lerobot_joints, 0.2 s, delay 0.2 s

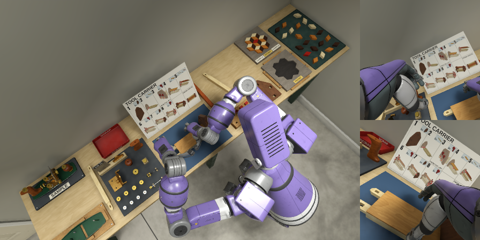R joints 145 11 -104 112 71 -85 117, 483 61 98, 2 7 -100, 97 -23 0, 86, tips 15 -3 125, 24 97 126, 6 98 125, -10 41 66. L joints 126 59 -43 110 85 -97 40, 497 223 322, 11 -18 -98, -97 18 -15, 30, tips 15 -24 124, 24 -69 125, 6 -70 125, -10 -40 67. Torso joints 330. Base. Camera 223 355 1349, 28 -24 -93, -79 -61 -8
{"right_j1.pos": 145.1, "right_j2.pos": 10.9, "right_j3.pos": -103.7, "right_j4.pos": 111.6, "right_j5.pos": 71.4, "right_j6.pos": -85.3, "right_j7.pos": 117.3, "right_grip.pos": 89, "right_thumb_x.pos": 15.3, "right_thumb_y.pos": -3.4, "right_thumb_z.pos": 124.6, "right_index_x.pos": 24.5, "right_index_y.pos": 96.9, "right_index_z.pos": 125.9, "right_middle_x.pos": 5.8, "right_middle_y.pos": 98.1, "right_middle_z.pos": 125.3, "right_ring_x.pos": -9.9, "right_ring_y.pos": 40.7, "right_ring_z.pos": 65.6, "left_j1.pos": 126.0, "left_j2.pos": 58.6, "left_j3.pos": -42.7, "left_j4.pos": 109.6, "left_j5.pos": 85.0, "left_j6.pos": -96.5, "left_j7.pos": 39.9, "left_grip.pos": 31, "left_thumb_x.pos": 15.2, "left_thumb_y.pos": -24.3, "left_thumb_z.pos": 124.1, "left_index_x.pos": 24.0, "left_index_y.pos": -69.2, "left_index_z.pos": 125.0, "left_middle_x.pos": 6.2, "left_middle_y.pos": -69.6, "left_middle_z.pos": 125.2, "left_ring_x.pos": -9.7, "left_ring_y.pos": -40.0, "left_ring_z.pos": 66.5, "t1.pos": 330.4, "forward.pos": 0.0, "left.pos": 0.0, "turn_left.pos": 0.0}

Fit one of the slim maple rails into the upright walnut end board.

{"right_j1.pos": 149.0, "right_j2.pos": 27.6, "right_j3.pos": -98.5, "right_j4.pos": 121.2, "right_j5.pos": 70.2, "right_j6.pos": -72.7, "right_j7.pos": 93.5, "right_grip.pos": 93, "right_thumb_x.pos": 15.0, "right_thumb_y.pos": -5.3, "right_thumb_z.pos": 124.5, "right_index_x.pos": 23.9, "right_index_y.pos": 98.4, "right_index_z.pos": 125.5, "right_middle_x.pos": 6.2, "right_middle_y.pos": 98.3, "right_middle_z.pos": 125.1, "right_ring_x.pos": -9.9, "right_ring_y.pos": 40.6, "right_ring_z.pos": 65.0, "left_j1.pos": 126.0, "left_j2.pos": 58.6, "left_j3.pos": -42.7, "left_j4.pos": 109.6, "left_j5.pos": 85.0, "left_j6.pos": -96.5, "left_j7.pos": 39.9, "left_grip.pos": 31, "left_thumb_x.pos": 15.0, "left_thumb_y.pos": -24.3, "left_thumb_z.pos": 124.0, "left_index_x.pos": 23.7, "left_index_y.pos": -69.4, "left_index_z.pos": 125.2, "left_middle_x.pos": 6.2, "left_middle_y.pos": -69.6, "left_middle_z.pos": 125.1, "left_ring_x.pos": -9.8, "left_ring_y.pos": -39.9, "left_ring_z.pos": 66.6, "t1.pos": 330.5, "forward.pos": 0.0, "left.pos": 0.3, "turn_left.pos": 0.0}
